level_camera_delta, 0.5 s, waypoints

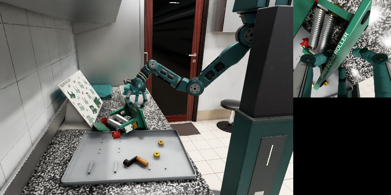R -63 388 966, -15 99 -8, 87 17 47, 48, tips 0 -28 154, 30 17 153, -30 17 153. Base. Camera 1358, 0 33 94, 100 -1 0

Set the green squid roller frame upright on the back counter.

R506498504499500501481t500531485i500500500m500500500 B500500500
